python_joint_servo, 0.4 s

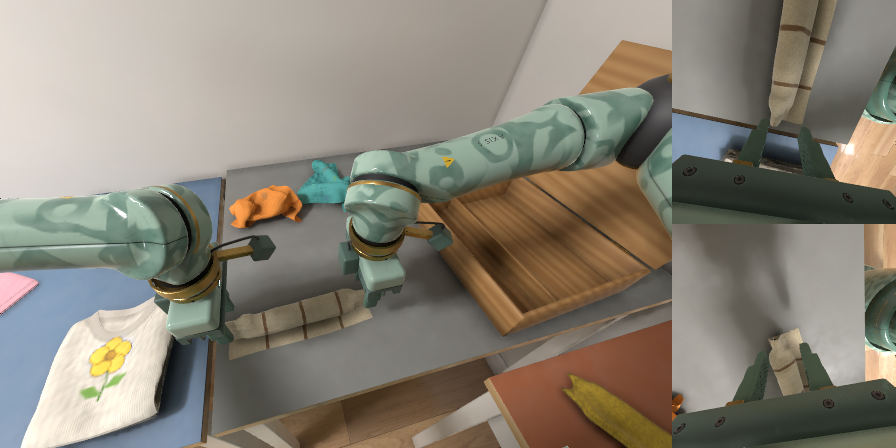R joints 113 37 -105 127 -119 93 152, 409 -125 67, 4 1 -100, -100 2 -4, 40. L joints 109 32 -101 125 118 -97 31, 407 98 67, 3 0 -100, -100 1 -3, 38. Torso joints 221. Base. Head -14 46. Camera 197 -20 455, 68 -17 -72, -25 -97 0
right.servo_j([1.968, 0.648, -1.828, 2.218, -2.085, 1.627, 2.661])
right.gripper.move(0.040)
left.servo_j([1.906, 0.563, -1.755, 2.177, 2.052, -1.696, 0.544])
left.gripper.move(0.038)
torso.move(0.221)
base.move(0.000, 0.000, 0.000)
head.move(-0.251, 0.798)

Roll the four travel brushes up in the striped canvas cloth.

right.servo_j([1.961, 0.632, -1.824, 2.201, -2.086, 1.624, 2.663])
right.gripper.move(0.041)
left.servo_j([1.904, 0.542, -1.756, 2.158, 2.055, -1.696, 0.544])
left.gripper.move(0.041)
head.move(-0.248, 0.799)
